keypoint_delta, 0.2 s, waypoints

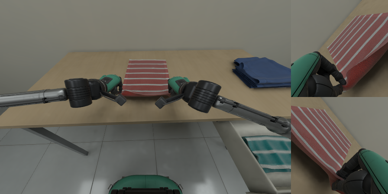R 124 334 312, 10 95 31, -21 -28 94, 0, tips 14 39 126, 19 53 126, 4 51 127, -12 47 122, -27 49 109. L -127 334 327, 0 95 32, -27 30 -91, 0, tips 8 -44 122, 19 -51 124, 7 -45 63, -10 -43 56, -22 -42 51. Base. Head 0 35. Camera 1197, 0 75 66, 100 0 0

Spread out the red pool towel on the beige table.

R500512496500501497500502497t503525491i500485495m500492496r500500500l500501500 L500514496501500497501500497t509484494i501516492m500500500r500500500l500500500 B500500500 E498500
